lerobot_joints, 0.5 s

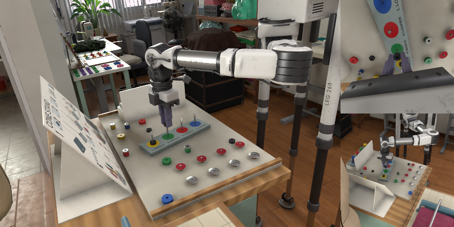R joints -50 97 86 113 81 91 114, 689 -51 86, 0 0 -100, -6 100 0, 19. Torso joints 627. Base. Camera 1040 666 501, -41 -80 -44, -86 50 -10
{"j1.pos": -50.4, "j2.pos": 97.3, "j3.pos": 85.5, "j4.pos": 112.8, "j5.pos": 81.3, "j6.pos": 91.2, "j7.pos": 113.6, "grip.pos": 17, "t1.pos": 627.4, "forward.pos": 0.0, "left.pos": 0.0, "turn_left.pos": 0.0}

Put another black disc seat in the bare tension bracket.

{"j1.pos": -50.4, "j2.pos": 96.2, "j3.pos": 87.3, "j4.pos": 113.2, "j5.pos": 83.1, "j6.pos": 90.0, "j7.pos": 113.4, "grip.pos": 0, "t1.pos": 627.3, "forward.pos": -0.1, "left.pos": 0.1, "turn_left.pos": 0.0}
